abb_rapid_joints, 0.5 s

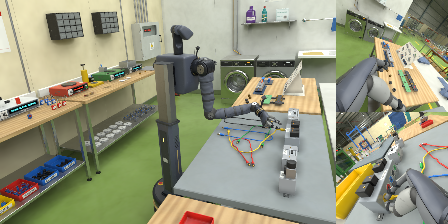R joints 0 2 51 99 -65 -70 146, 223 -692 82, 22 -89 -41, -97 -25 1, 19, tips 11 23 124, 20 37 119, 4 78 126, -10 41 60, -22 40 54. L joints 47 25 -43 140 18 -90 114, 480 4 386, 38 -81 -45, -91 -42 -2, 96, tips 15 12 123, 21 -106 124, 4 -106 125, -13 -107 122, -28 -104 102. Torso joints 791. Base. Camera -1370 -1366 778, 64 69 -33, 71 -70 -8
T_ROB_R: MoveAbsJ [-0.1,1.5,50.6,99.0,-64.8,-69.9,145.7], vmax, fine, tool0;
T_ROB_R: g_MoveTo 19.2;
T_ROB_R: Set_thumb [11.4,23.3,123.6];
T_ROB_R: Set_index [20.0,36.8,119.0];
T_ROB_R: Set_middle [3.6,78.2,125.5];
T_ROB_R: Set_ring [-9.8,41.2,59.8];
T_ROB_R: Set_little [-21.6,40.2,54.3];
T_ROB_L: MoveAbsJ [47.1,24.6,-42.5,139.6,17.9,-89.8,114.3], vmax, fine, tool0;
T_ROB_L: g_MoveTo 96.0;
T_ROB_L: Set_thumb [15.0,12.0,123.1];
T_ROB_L: Set_index [21.1,-105.7,124.2];
T_ROB_L: Set_middle [4.0,-106.2,125.3];
T_ROB_L: Set_ring [-12.6,-106.9,121.5];
T_ROB_L: Set_little [-28.1,-104.4,102.2];
Set_torso [791.1];
Set_base [0.0,0.0,0.0];

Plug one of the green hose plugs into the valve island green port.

T_ROB_R: MoveAbsJ [-8.5,7.2,29.6,114.2,-62.4,-88.1,121.4], vmax, fine, tool0;
T_ROB_R: g_MoveTo 18.8;
T_ROB_R: Set_thumb [11.4,23.4,123.6];
T_ROB_R: Set_index [20.0,37.6,119.1];
T_ROB_R: Set_middle [3.5,78.2,125.5];
T_ROB_R: Set_ring [-9.8,41.1,59.8];
T_ROB_R: Set_little [-21.0,40.2,53.8];
T_ROB_L: MoveAbsJ [47.1,24.5,-42.5,139.5,17.9,-89.8,114.3], vmax, fine, tool0;
Set_base [-0.1,0.0,0.0];
